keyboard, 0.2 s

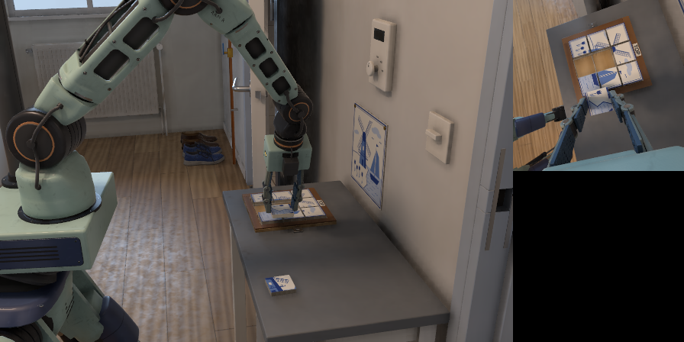R 49 555 1157, -7 95 31, 99 2 16, 51. Base. Camera 631, -1 38 93, 100 2 0

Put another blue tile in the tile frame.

> a15 r2 w40 x9
